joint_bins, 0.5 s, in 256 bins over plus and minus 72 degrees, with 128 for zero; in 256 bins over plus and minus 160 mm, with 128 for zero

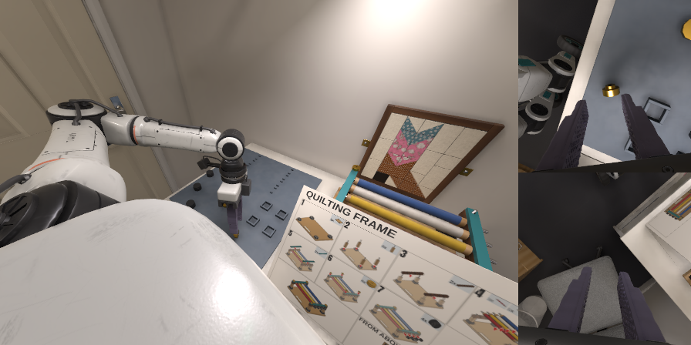R joints 134 78 -101 118 -65 113 -97, 320 -360 323, 0 0 -100, 61 79 0, 34. L joints 112 89 -125 129 92 -82 -10, 276 343 85, -13 -11 -98, 75 64 -17, 44. Torso joints 392. Base. Head 49 40. Camera 126 64 551, 50 58 -64, 75 -66 0

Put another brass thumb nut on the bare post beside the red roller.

128 128 128 128 128 128 128 68 116 122 122 123 119 144 128 87 128 128 128 128 128 128
